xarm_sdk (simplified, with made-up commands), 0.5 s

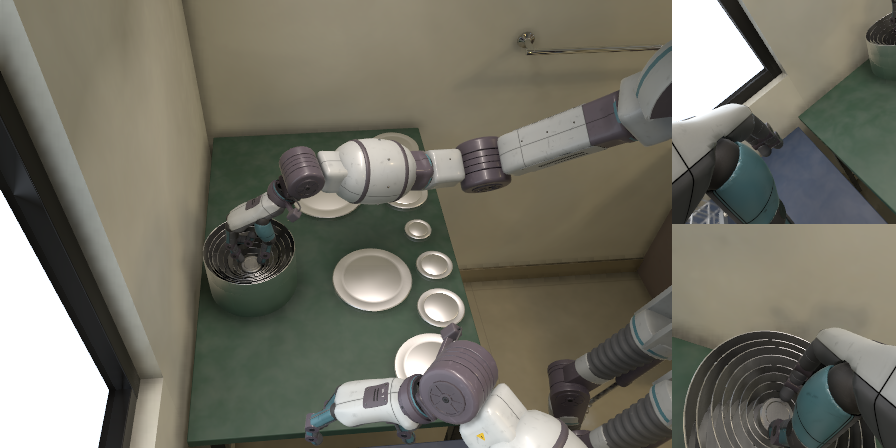R 877 -124 88, 1 16 -99, 100 -1 1, 13, tips 21 34 153, 23 82 155, 9 54 93. L 599 325 213, 1 -1 -100, -100 1 -1, 119, tips 21 14 152, 30 -130 154, 5 -130 155. Base. Camera 607 755 1141, 6 -69 -72, -100 -9 0
right.set_servo_cartesian([877.0, -123.7, 87.6, 179.6, -9.1, 89.5])
right.set_gripper_position(94)
right.move_thumb(21.4, 34.3, 153.1)
right.move_index(22.9, 81.8, 154.9)
right.move_middle(8.7, 54.1, 92.8)
left.set_servo_cartesian([599.1, 324.7, 213.3, -179.6, -0.3, -90.4])
left.set_gripper_position(850)
left.move_thumb(21.3, 13.9, 151.8)
left.move_index(29.9, -129.6, 153.6)
left.move_middle(5.5, -130.2, 154.8)
base.move(0.0, 0.0, 0.0)

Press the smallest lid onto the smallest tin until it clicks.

right.set_servo_cartesian([877.0, -123.7, 93.1, 179.6, -9.1, 89.5])
right.set_gripper_position(121)
right.move_thumb(21.3, 31.7, 153.3)
right.move_index(22.6, 83.6, 154.0)
right.move_middle(8.6, 54.1, 93.2)
left.set_servo_cartesian([599.0, 324.6, 213.1, -179.6, -0.3, -90.4])
left.move_thumb(21.3, 13.5, 151.9)
left.move_index(30.0, -129.6, 153.6)
left.move_middle(5.2, -129.9, 154.9)
